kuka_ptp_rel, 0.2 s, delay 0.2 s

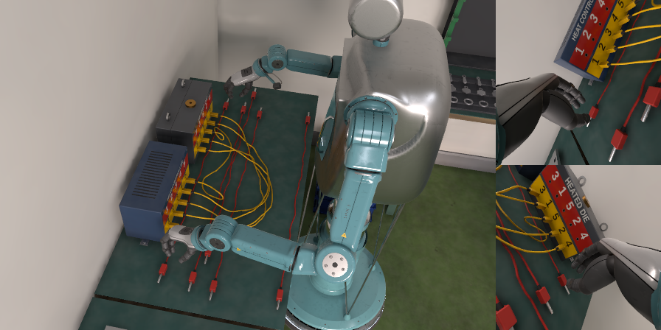R joints -1 29 -3 110 23 -53 -12, 464 -322 872, 24 -18 -95, 92 36 16, 23, tips 15 28 124, 24 65 125, 6 65 125. L joints 3 40 -5 98 38 -43 -18, 485 384 861, 24 18 -95, -90 40 -16, 23, tips 15 -28 124, 24 -66 125, 6 -65 125. Torso joints 384. Base. Camera 181 1093 2048, 11 -67 -73, -98 -19 3

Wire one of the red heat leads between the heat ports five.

R: PTP_REL {A1 5.37, A2 -4.76, A3 -0.48, A4 -6.11, A5 -7.68, A6 -4.38, A7 5.22}
L: PTP_REL {A1 5.03, A2 -4.25, A3 -0.58, A4 -4.68, A5 -6.94, A6 -4.88, A7 5.52}
L: GRIP(22.2)
